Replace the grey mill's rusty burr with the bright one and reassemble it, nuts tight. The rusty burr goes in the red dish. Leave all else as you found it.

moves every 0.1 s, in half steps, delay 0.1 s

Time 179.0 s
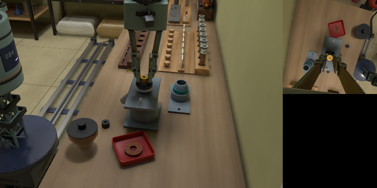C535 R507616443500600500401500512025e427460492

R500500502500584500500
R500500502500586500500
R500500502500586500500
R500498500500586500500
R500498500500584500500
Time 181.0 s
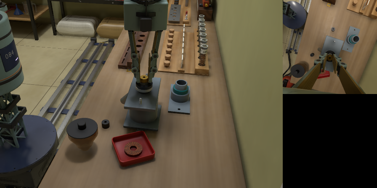C535 R507616443501600500600500495025e426460492

R500498500500586500500
R500498500500584500500
R500498500500584500500
R500498500500586500500
R500498500500586500500
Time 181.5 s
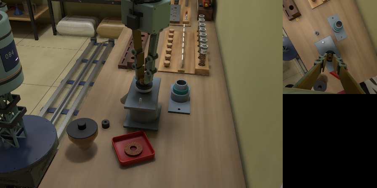C535 R507616443500600500568500426025e426460492

R500498500500584500500
R500498500500584500500
R500498500500586500500
R500498500500586500500
R500498500500580500510
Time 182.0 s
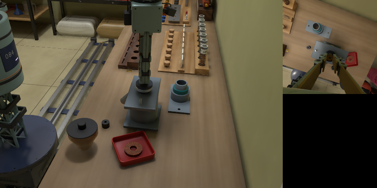C535 R507616443500600500497500400025e426460492

R500498500500550500509
R500498502500520500500
hold
hold
hold
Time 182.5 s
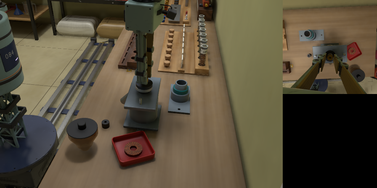C535 R507616444500600500467500406034e426460492

R500500498500464500500
R500500500500430500500
R500500500500416500500
R500500500500416500500
R500500500500414500500
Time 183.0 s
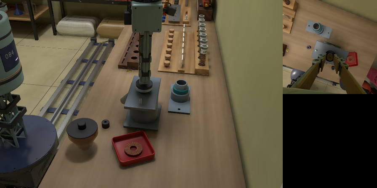C535 R507616443500600500513500401034e426460492

R500500500500414500500
R500500500500414500500
R500500500500416500500
R500500500500416500500
R500500500500414500500
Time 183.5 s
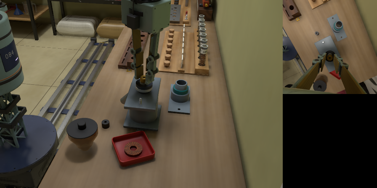C535 R507616443500600500578500438034e426460492

R500500500500414500500
R500500500500416500500
R500500500500416500500
R500500500500414500500
R500500500500414500500
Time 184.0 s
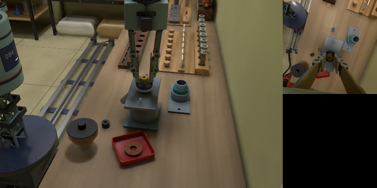C535 R507616443500600500599500510034e426460492

R500500500500416500500
R500500500500416500500
R500500500500414500500
R500500500500414500500
R500500500500416500500
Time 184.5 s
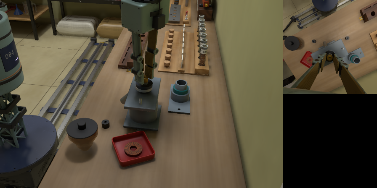C535 R507616443500600500564500577034e426460492

R500500500500416500500
R500500500500416500500
R500500500500414500500
R500500500500414500500
R500500500500414500500
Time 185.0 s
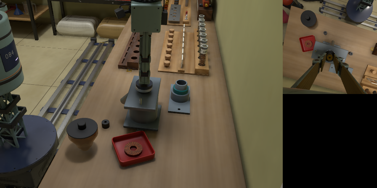C535 R507616443500600500492500600034e426460492

R500500500500416500500
R500500500500416500500
R500500500500416500500
R500500500500414500500
R500500500500414500500
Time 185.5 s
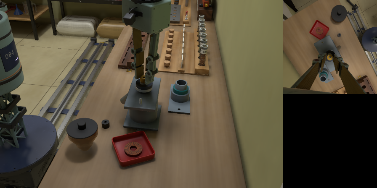C535 R507616443500600500425500566034e427460492

R500500500500416500500
R500500500500416500500
R500500500500414500500
R500500500500414500500
R500500500500416500500
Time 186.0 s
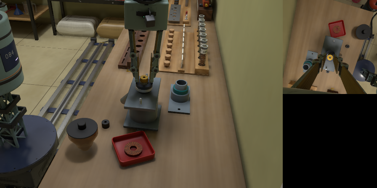C535 R507616443499600500400499495034e427460492

R500500500500416500500
R500500500500416500500
R500500500500420500466
R498502498502450500500
R498502498502480500500
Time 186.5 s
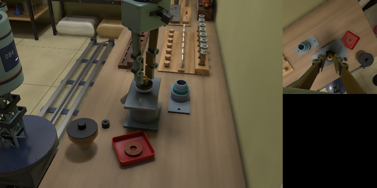C535 R507616443500600500429499429033e427460492

hold
R500502500
hold
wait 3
R500502500498536500500
R500502500498570500500
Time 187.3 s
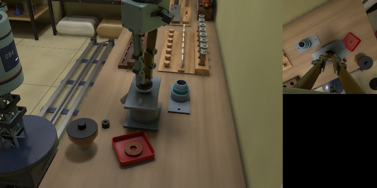C535 R507616443500600501432500427024e427460492

R500502500500586500500
R500502500500586500500
R500502500500586500500
R500502500500586500500
R500502498500584500500
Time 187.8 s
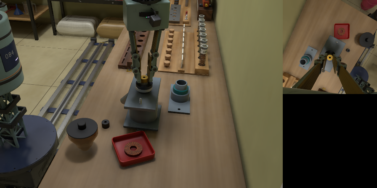C535 R507616443500600500401500489024e427460492

R500502498500584500500
R500502500500586500500
R500502500500586500500
R500502500500586500500
R500502500500584500500
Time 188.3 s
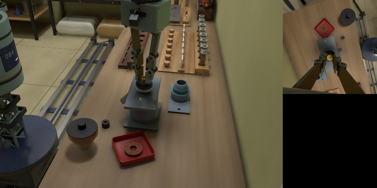C535 R507616443500600500421500561024e427460492

R500502500500584500500
R500502500500586500500
R500502500500586500500
R500502500500584500500
R500502500500584500500
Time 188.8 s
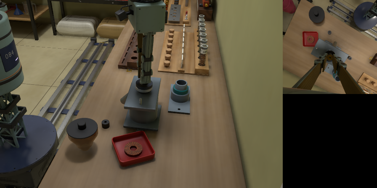C535 R507616443500600500486500599024e427460492

R500500500500586500500
R500500500500586500500
R500500500500586500500
R500500500500586500500
R500500500500584500500
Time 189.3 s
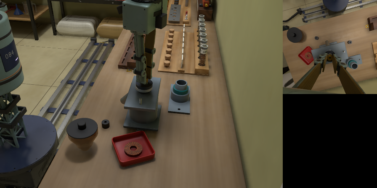C535 R507616443500600500559500581024e426460492

R500500500500584500500
R500500500500584500500
R500500500500586500500
R500500500500586500500
R500500500500586500500
